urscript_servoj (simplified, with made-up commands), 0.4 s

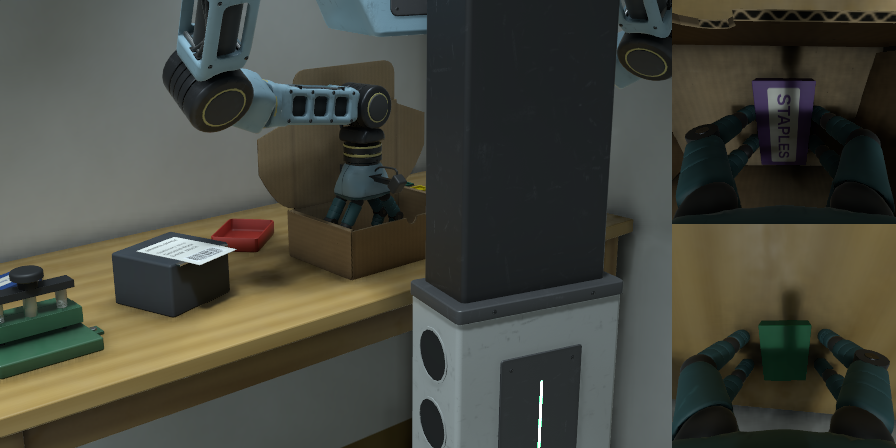R joints 15 42 -28 76 45 -76 -13, 440 -377 814, 0 0 -100, 91 41 0, 70, tips 19 -43 131, 19 43 131, -19 43 131, -19 -43 131. L joints 33 8 -77 80 34 -82 -6, 349 -25 818, 0 0 -100, -26 97 0, 51, tips 19 33 131, 19 -34 131, -19 -34 131, -19 34 131. Torso joints 842. Base. Camera -956 578 1274, 88 -38 -28, -40 -92 -2
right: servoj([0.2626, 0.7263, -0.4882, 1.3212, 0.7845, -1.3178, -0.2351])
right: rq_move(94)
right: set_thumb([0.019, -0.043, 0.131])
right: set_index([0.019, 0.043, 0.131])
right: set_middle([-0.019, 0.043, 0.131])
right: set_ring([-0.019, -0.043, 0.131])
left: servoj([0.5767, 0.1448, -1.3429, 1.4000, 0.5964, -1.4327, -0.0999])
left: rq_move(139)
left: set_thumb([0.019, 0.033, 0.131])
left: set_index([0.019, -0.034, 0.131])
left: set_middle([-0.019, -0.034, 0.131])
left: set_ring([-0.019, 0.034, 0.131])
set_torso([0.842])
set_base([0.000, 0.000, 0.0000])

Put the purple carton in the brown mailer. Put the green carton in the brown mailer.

right: rq_move(93)
right: set_thumb([0.019, -0.044, 0.131])
right: set_index([0.019, 0.044, 0.131])
right: set_middle([-0.019, 0.044, 0.131])
right: set_ring([-0.019, -0.044, 0.131])
left: servoj([0.5758, 0.1517, -1.3419, 1.4073, 0.5964, -1.4325, -0.0998])
left: rq_move(173)
left: set_thumb([0.019, 0.026, 0.130])
left: set_index([0.019, -0.021, 0.129])
left: set_middle([-0.019, -0.022, 0.129])
left: set_ring([-0.019, 0.021, 0.129])
